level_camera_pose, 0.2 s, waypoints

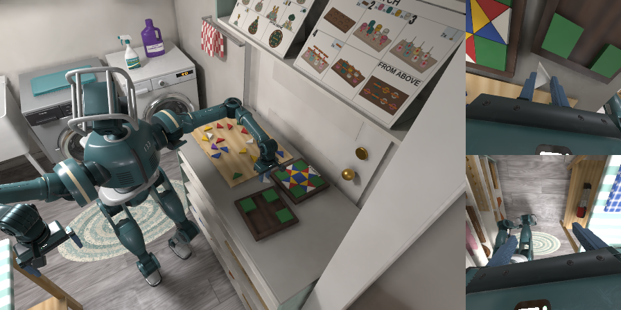R -508 785 347, 0 100 0, -70 0 -71, 110. L 153 1028 851, -1 100 1, -81 -1 -58, 29. Base. Camera 1099, 0 72 70, 100 0 0
R373696337500600500430500429110 L538757463499600501419499442029 B500500500

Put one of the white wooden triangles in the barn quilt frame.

L550758441500600501413500451027
